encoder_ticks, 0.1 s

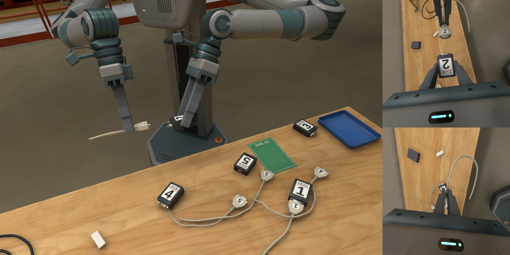R joints 75 -11 -65 66 -127 86 117, 697 242 228, 30 28 -91, -68 -60 -41, 8. L joints 54 70 -53 125 -119 69 -1, 609 362 221, 57 -16 -81, -69 -63 -36, 49. Torso joints 756. Camera 1059 636 645, -66 -37 -65, -43 90 -7
2903,1920,1304,2793,607,3025,3375,8,2657,2848,1450,3465,695,2828,2032,49,756

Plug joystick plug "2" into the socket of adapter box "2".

2905,1902,1297,2793,602,3035,3393,0,2667,2819,1444,3497,644,2869,2067,39,756
